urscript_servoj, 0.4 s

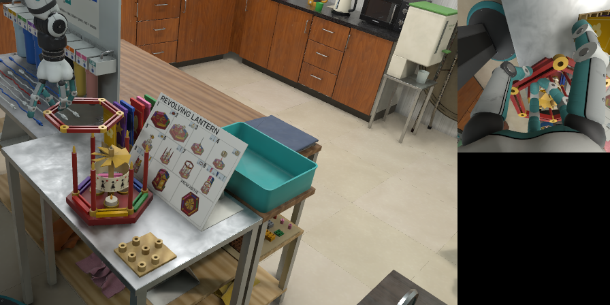R joints -2 19 138 -2 23 69, 414 10 1066, 2 -2 -100, 43 -90 2, 16, tips 0 -17 146, 90 -29 145, 8 14 145, -8 14 145, -89 -29 145. Torso joints 883. Base. Camera -258 -1159 1715, 70 51 -50, 65 -75 14
servoj([-0.0383, 0.3259, 2.4017, -0.0429, 0.3929, 1.2086])
rq_move(229)
set_thumb([0.000, -0.017, 0.146])
set_index([0.090, -0.029, 0.145])
set_middle([0.008, 0.014, 0.145])
set_ring([-0.008, 0.014, 0.145])
set_little([-0.089, -0.029, 0.145])
set_torso([0.883])
set_base([0.000, 0.000, 0.0000])

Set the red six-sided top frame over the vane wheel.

servoj([0.2068, 0.3639, 2.3678, -0.0643, 0.3848, 0.9739])
rq_move(252)
set_thumb([0.000, 0.007, 0.129])
set_middle([0.004, -0.007, 0.133])
set_ring([-0.004, -0.007, 0.133])
set_little([-0.090, -0.029, 0.145])
